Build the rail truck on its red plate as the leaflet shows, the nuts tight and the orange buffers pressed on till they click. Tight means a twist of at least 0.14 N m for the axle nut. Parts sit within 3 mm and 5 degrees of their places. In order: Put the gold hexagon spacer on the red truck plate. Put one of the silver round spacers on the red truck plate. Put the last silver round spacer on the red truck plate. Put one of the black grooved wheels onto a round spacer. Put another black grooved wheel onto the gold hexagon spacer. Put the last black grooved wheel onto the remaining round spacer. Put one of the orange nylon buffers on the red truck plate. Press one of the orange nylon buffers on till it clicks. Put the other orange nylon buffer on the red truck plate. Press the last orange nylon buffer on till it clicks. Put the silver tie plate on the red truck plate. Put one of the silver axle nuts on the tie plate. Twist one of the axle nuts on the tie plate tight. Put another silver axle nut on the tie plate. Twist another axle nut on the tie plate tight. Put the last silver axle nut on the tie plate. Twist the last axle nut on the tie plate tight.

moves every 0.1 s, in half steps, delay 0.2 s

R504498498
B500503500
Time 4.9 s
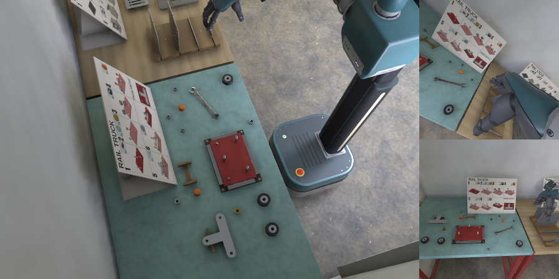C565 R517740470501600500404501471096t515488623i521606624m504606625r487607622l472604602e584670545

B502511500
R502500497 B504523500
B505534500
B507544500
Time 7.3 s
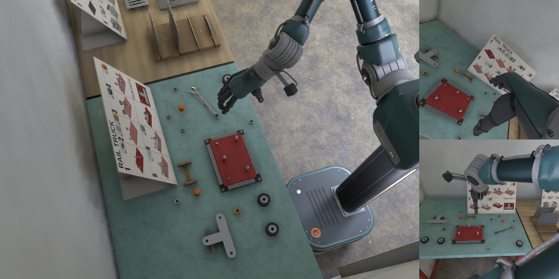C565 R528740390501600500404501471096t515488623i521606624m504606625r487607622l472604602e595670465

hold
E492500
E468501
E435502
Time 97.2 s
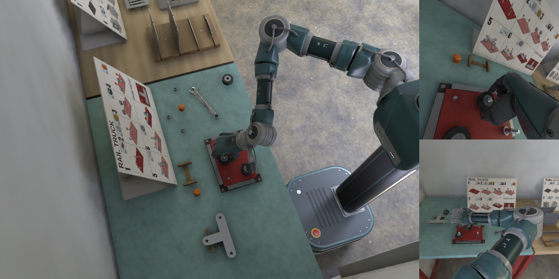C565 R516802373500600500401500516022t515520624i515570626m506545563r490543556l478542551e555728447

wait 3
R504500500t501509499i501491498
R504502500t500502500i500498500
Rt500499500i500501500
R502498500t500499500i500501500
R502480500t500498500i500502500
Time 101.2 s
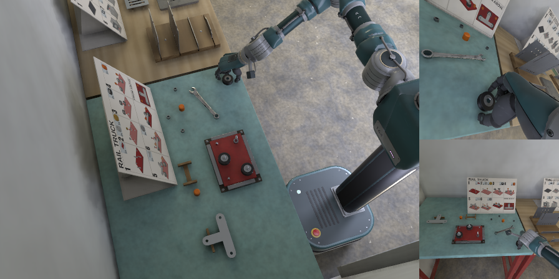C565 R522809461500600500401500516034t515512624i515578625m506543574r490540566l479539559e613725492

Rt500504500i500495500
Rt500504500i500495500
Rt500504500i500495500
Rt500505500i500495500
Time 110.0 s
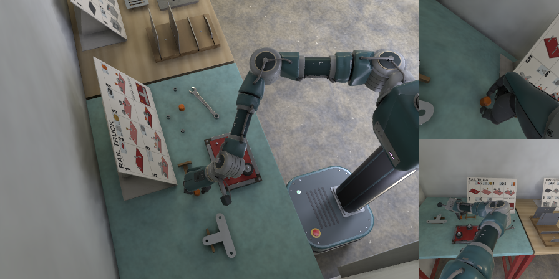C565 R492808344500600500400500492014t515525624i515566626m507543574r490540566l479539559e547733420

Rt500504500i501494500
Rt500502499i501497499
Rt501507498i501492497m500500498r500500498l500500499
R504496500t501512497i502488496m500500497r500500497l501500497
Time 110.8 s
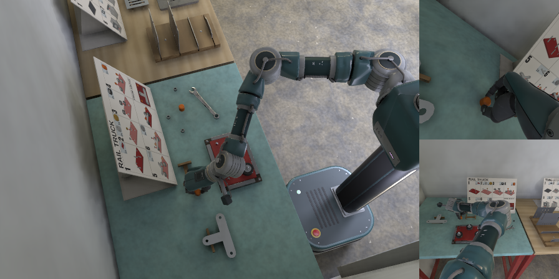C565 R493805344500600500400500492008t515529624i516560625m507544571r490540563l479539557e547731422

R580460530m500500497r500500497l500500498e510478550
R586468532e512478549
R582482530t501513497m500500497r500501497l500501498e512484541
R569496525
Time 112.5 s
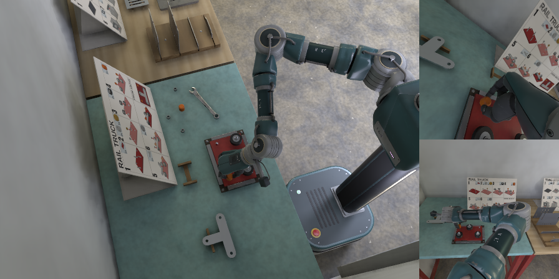C565 R520800355500600500400500492009t515529624i516560625m507545563r490543556l478542551e551728438

R504510498
R504510498
R504508498
R502506498
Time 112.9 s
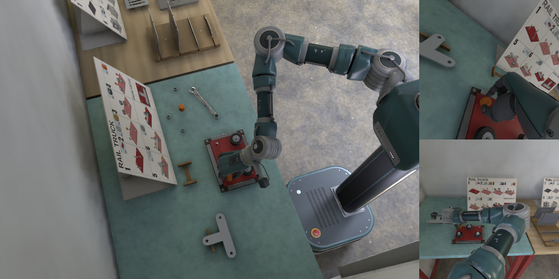C565 R520803355500600500400500492008t515530624i515561625m507545563r490543556l478542551e551730437

R502504500
R504506500
R504506500
R502500498
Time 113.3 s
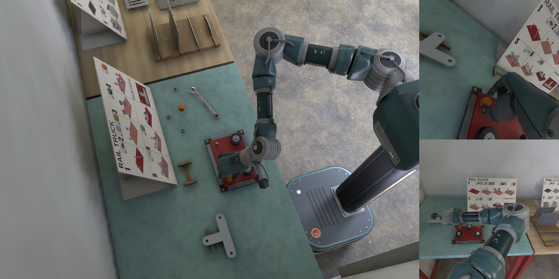C565 R520804355500600500400500492008t515530624i515561625m507545563r490543556l478542551e551730437

hold
hold
R504500500
hold
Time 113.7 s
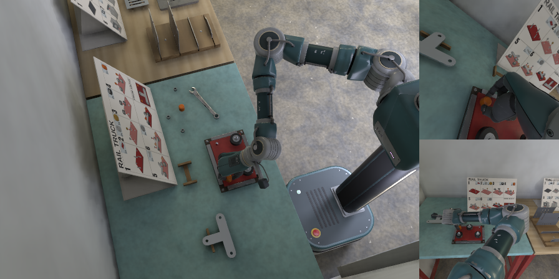C565 R520804355500600500400500492008t515530624i515561625m507545563r490543556l478542551e551730437

hold
Rt502512497i502488496
R502498500t501506499i501494499
R502496498t500499500i500501500
hold
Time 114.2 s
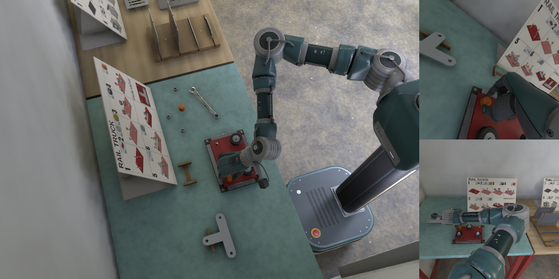C565 R520804355500600500400500492009t516529624i516561625m507545563r490543556l478542551e551730437

Rt500498500i500501500
R502492500t500498500i500502500
R502486500t500497500i500503500
R502480498t500496500i500506500m500501503r500498503l500499501
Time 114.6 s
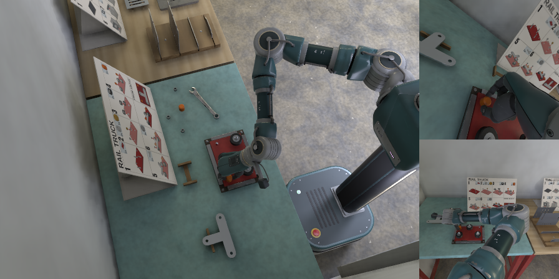C565 R520803355500600500400500492012t515527624i516563626m507545563r490543556l478542551e551730437

R502478498t500498500m500500505r500498506l501498505
R502480498m499500506r500499504l500498504
R502486500m499500506r499501505l501498506
Rr500500505
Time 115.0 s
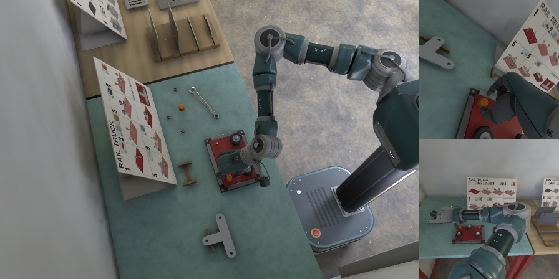C565 R520799355500600500400500492018t515524624i516569626m507545568r490541560l478540554e551728438

Rr500499505l501499504
R504498498m500500502
Rl500500501
Rt500502500i500496499m500498503
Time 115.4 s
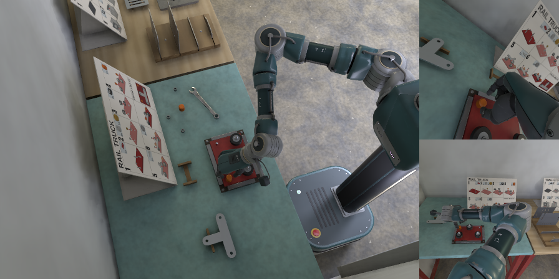C565 R520798355500600500400500492018t515524624i516570626m506545572r490540566l479539559e551728438

R502500500t500505500i500494500
Rm500499501
Rt500504500i500496500
R502500498t500504500i500494500
Rt500504500i500494500
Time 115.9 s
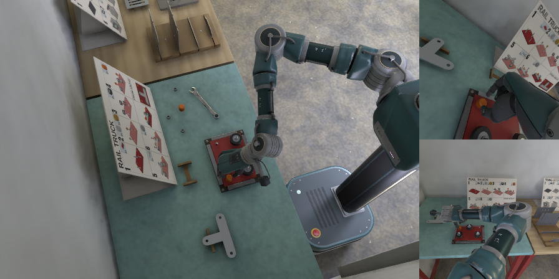C565 R520798355500600500400500492011t515528624i516565626m506543575r490540566l479539559e551728438

Rt499504500i500494500
Rt500504500i501493500
Rt500504500i501494500
Rt500504500i501494499
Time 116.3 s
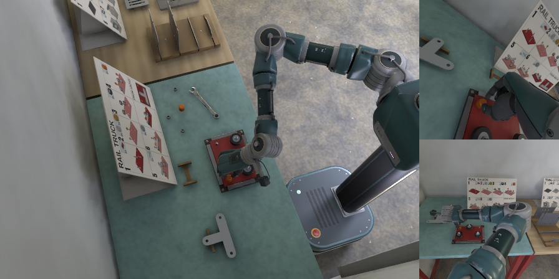C565 R520798355500600500400500492003t515533624i516558626m506543574r490540566l479539559e551728438

Rt500504500
Rt500504500
Rt500505500
Rt500505500
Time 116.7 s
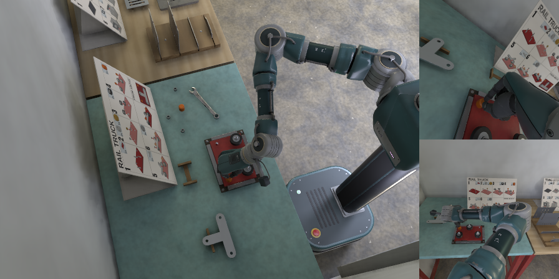C565 R520798355500600500400500492000t515537624i517551625m506543574r490540566l479539559e551728438

R504500500t500504499i500496499
Rt501506498i501493498m500500497r500500497l500500498
R502502498t500504498i501494498l501500497
R502502498t500505498i501494498m500500497r500500497
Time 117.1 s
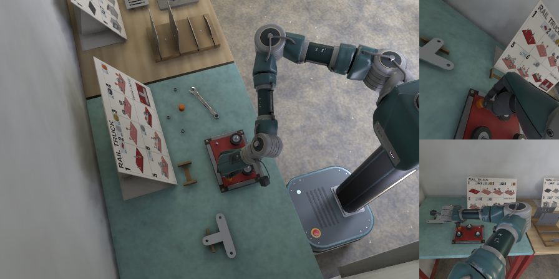C565 R520798355500600500400500492000t515540625i516552626m506543574r490540566l479539559e551728438

Rm500500497r500501498l500501498
R502504500r500501498
R502506500m500500498l500501499
R502508500
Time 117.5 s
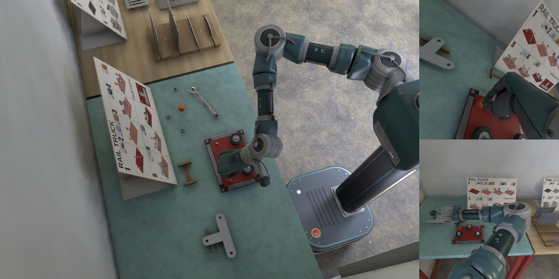C565 R520799355500600500400500491000t515540624i517551625m506544570r490541562l479539556e551729438

R504508498t501508497i501492497
R504512498m500500501
R502516500
R504518500r500500501l500500501
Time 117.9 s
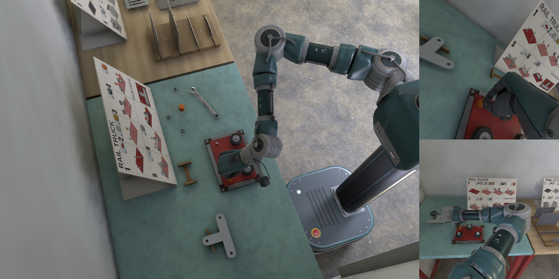C565 R520800355500600500400499492000t514540624i517551625m506544569r490541561l479540555e551729438

R504522500
R504524500t501509498
R502500498500500500500
hold
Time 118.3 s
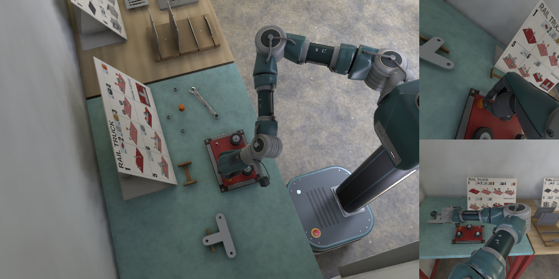C565 R520800355499600499400499492000t514539624i517551625m506544570r490541562l479540556e551730438

hold
hold
hold
hold
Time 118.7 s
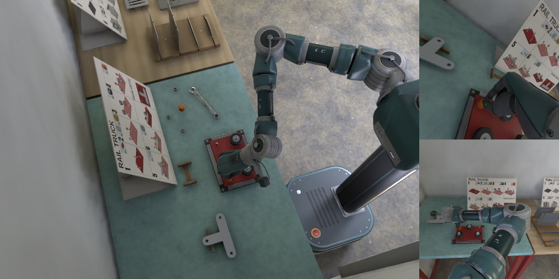C565 R520800355499600499400499492000t514540625i517550625m506544570r490541562l479540556e551730438

R502480502502498500500i501493498
R498458510t502501499i500501500m500500502r500500501l500500501
R483446531500500500500t501488500i499514501m500500503r500500502l500500502
R471452555t501479500i499518500m500500504r500499503
R458470574t500480500i498522500r500500502e529476563
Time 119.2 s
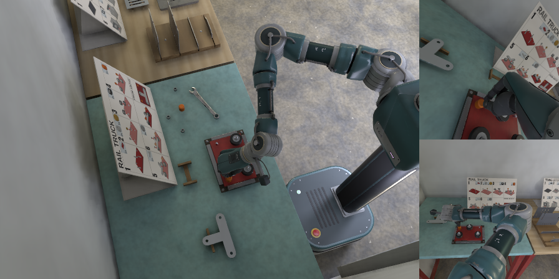C565 R519794357500600500400500491000t515539624i517552626m506543571r490541563l478540557e553726442

R450490585r500500502l500500501
R448502589
R448506589i500502500
R448508589502500500500l501499501e534500548
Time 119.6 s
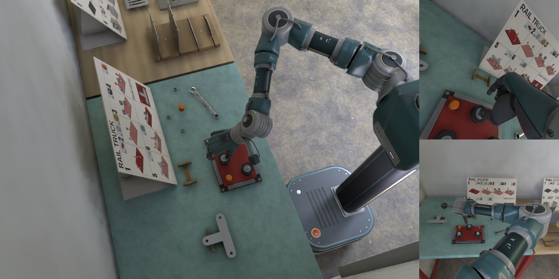C565 R509789373500600500400500491025t515519624i515574626m506543574r490541566l478540559e560723455

R448508589e532496542
R450508589e530498537
R450508589e525504529
R448508589e521500525
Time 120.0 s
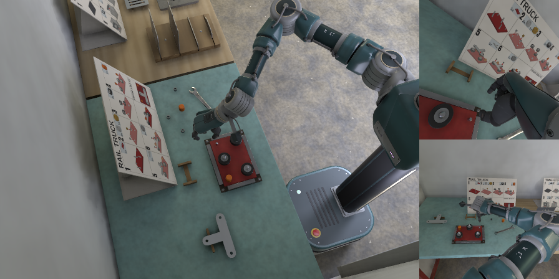C565 R497791393500600501400501491027t515518624i515575626m506543574r490541566l479539560e567723464

R448508589
R448510589500500500500
R450512587
R458518576
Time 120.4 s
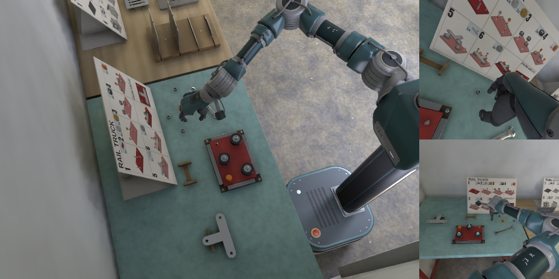C565 R486794412501600501400501491027t515518624i515575626m506543574r490541566l479539560e570724468

R467524560
R480528535
R493526516
R500516504
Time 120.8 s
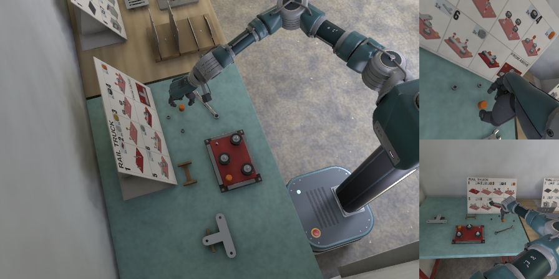C565 R477798427501600500400501491027t515518624i515575626m506543574r490541566l479539560e570726468

hold
hold
hold
hold
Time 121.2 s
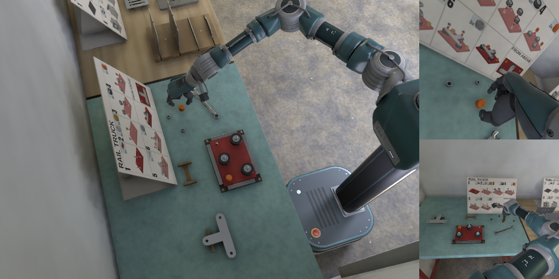C565 R476802429501600501400501491027t515518624i515575626m506543574r490541566l479539560e570727468

R504514498t500503500i500496500
R506530498t500505500i500494500
R506530498t500505500i500494500
R504518498t500505500i500494500e496502494
R504506498t500504500i500494500
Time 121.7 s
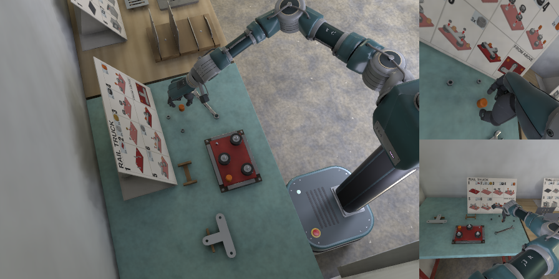C565 R476806428501600501400501491021t515521624i515571626m506543574r490541566l479539560e570729467

Rt500504500i500494500
Rt500504500i500493500
Rt500504500i500493500
Rt500505500i501493500
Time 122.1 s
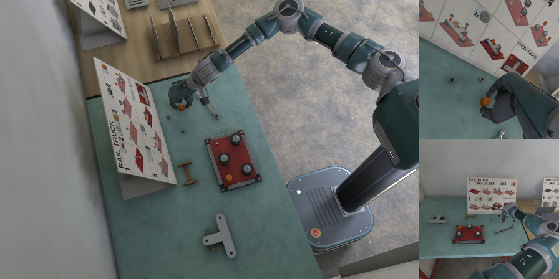C565 R477807428501600500400501491013t515526624i515564626m506543574r490541566l479539560e569728467

Rt500503499i501495498
Rt500508498i501491497m500500498r500500498l500500498
Rt501513496i502487495m500500497r500500497l500500497
R504496498t502514496m500500497
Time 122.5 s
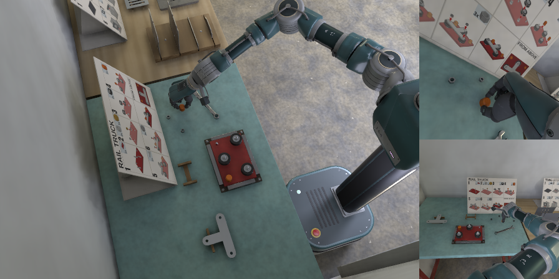C565 R477807428501600501400501491010t515527625i516560626m506544574r490541566l479539560e569728467

R510482490t502515496i502487495m500500497r500500497l501500497
R519468479m500500497r500500497
R536464458t501514497m500500497l501501498
R551466441i502487496m500500497r499500497l500500498
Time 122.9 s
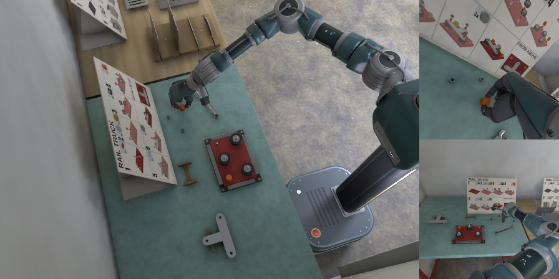C565 R477805427501600500400501491009t515528624i516559625m506544570r491540562l479539556e570727468

R561470429
R565476427500500500500m500500497r500500497l500500498
R564480425e498494498
R564480425t502514496m500500497r500501498l500501498e492490492
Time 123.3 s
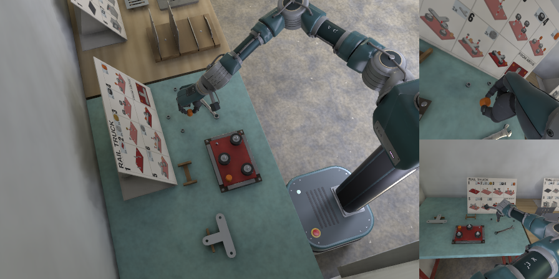C565 R488799415500600501400500491009t515528625i516560626m506544567r490540559l479539554e572726470

R564482425
R565484427500500500500
R559494433m500501498r500501499l500501499
R547504442
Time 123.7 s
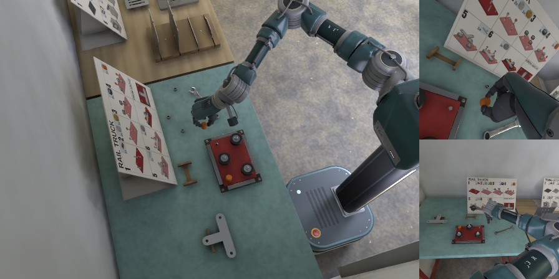C565 R501795399500600500400500491009t515529624i516560626m506544564r490541557l479540552e570725468

R530516462
R517522481r499501499l500501500
R508516496
hold
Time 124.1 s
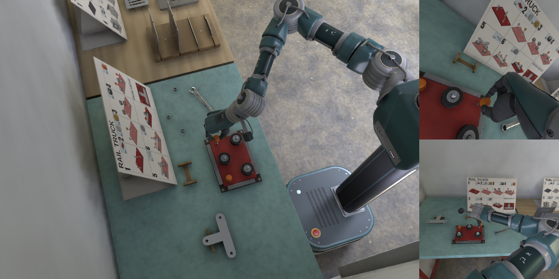C565 R510796389500600501400500491009t515529624i516560626m506545562r490542556l478541551e567727465

hold
hold
R502500498
R500504496
R500506496
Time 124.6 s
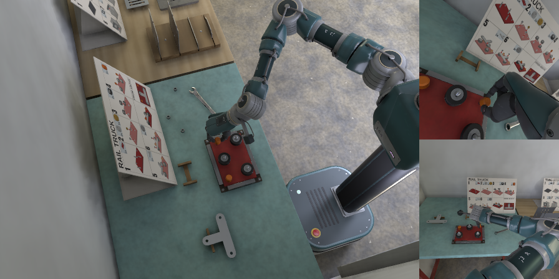C565 R510798389500600500400500491009t515529624i516560626m506545562r490542556l478542551e567727465

R502508498e498498498
R504510500e500500500
R502510500e500504500
R502510500e500504500
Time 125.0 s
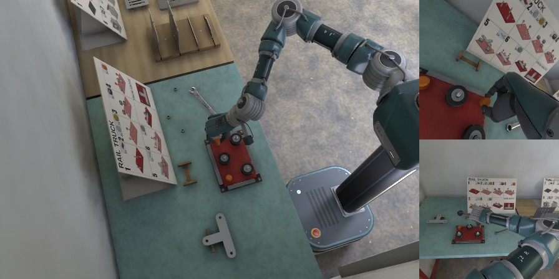C565 R510800388500600500400500491009t515529624i515560626m506545562r490542556l478542551e567727464

R502510498e500500502
R504508498
R504506498
R504506498
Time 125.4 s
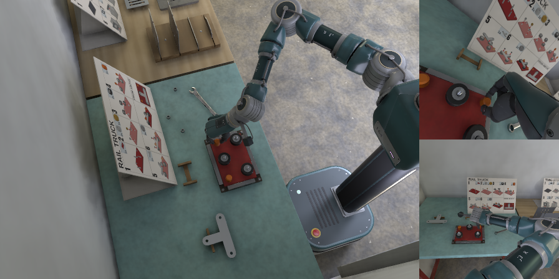C565 R510802389500600500400500491009t515529624i515560626m506545562r490542556l478542551e566728464

R504506498
R504506498
R504506498
R502498498
